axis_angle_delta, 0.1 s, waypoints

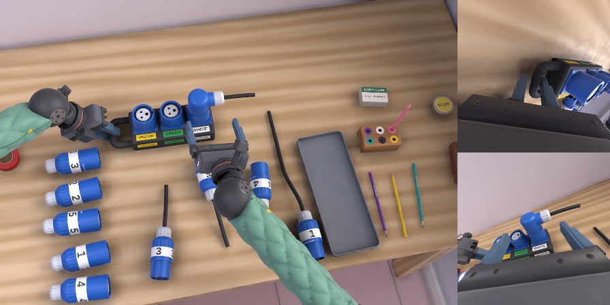R 730 -577 156, 97 -7 -25, -11 -98 -18, 102. L 840 -341 26, -6 -54 -84, -10 -83 54, 26. Camera 178 -380 1346, 37 -16 -92, -29 -95 5

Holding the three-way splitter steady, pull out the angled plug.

right position: 0.7 -0.2 -1.2; rotation: 0.65 0.25 0.72 0.3
left position: -0.1 -0.1 0.0; rotation: 0.46 0.07 0.89 0.3
